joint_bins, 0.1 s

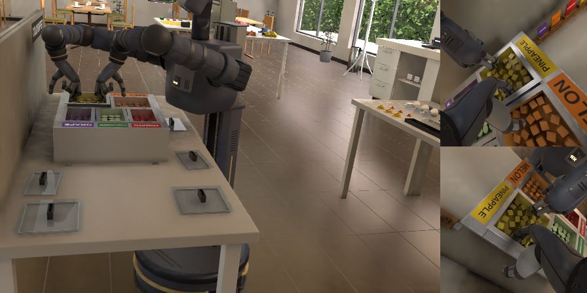R joints 101 49 -92 95 112 -99 -103, 496 -252 129, 33 -17 -93, -82 44 -37, 59, tips 15 9 125, 24 84 125, 6 84 125, -10 40 66, -21 39 60. L joints 111 -7 -93 102 93 -77 82, 329 -161 128, -30 16 -94, -83 44 34, 59, tips 15 -10 125, 24 -84 125, 7 -84 125, -10 -40 66, -21 -39 60. Torso joints 594. Base. Camera 1207 1330 576, -66 -67 -34, -73 68 9

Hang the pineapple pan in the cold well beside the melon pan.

127 128 128 129 127 129 128 118 128 128 128 128 128 128 128 128 128 128 128 128 128 128 128 125 128 129 129 125 126 129 116 128 128 128 128 128 128 128 128 128 128 128 128 128 128 128 128 128 128 128
